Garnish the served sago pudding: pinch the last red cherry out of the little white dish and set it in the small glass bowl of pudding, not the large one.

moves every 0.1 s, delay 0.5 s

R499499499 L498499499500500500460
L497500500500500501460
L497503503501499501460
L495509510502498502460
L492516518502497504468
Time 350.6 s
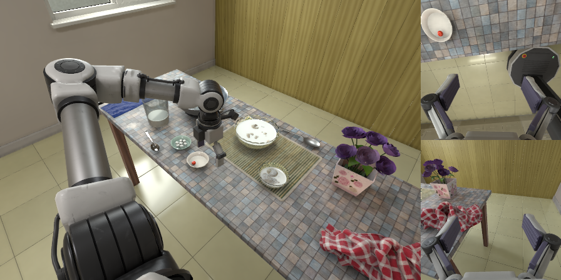C542 R646637236550513586587498450096e626555167 L499636381500600500555500417096e424564365

R500500499 L489523527502495503500
L487529534502493500500
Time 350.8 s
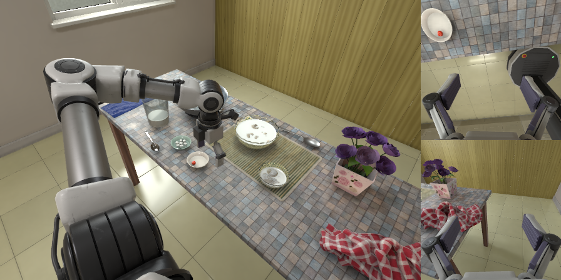C542 R646637236550513586587498450096e626555167 L499637382499600500555500417075e424563365

L485533538504491497500
L483535540505490494500
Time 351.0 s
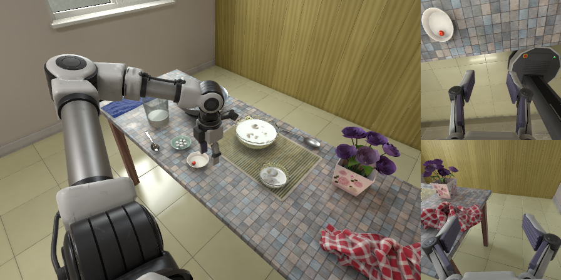C542 R646637236550513586587498450096e626555167 L498638384498600501557502418040e426561365

L483535539507491492500
L483536539508491491500
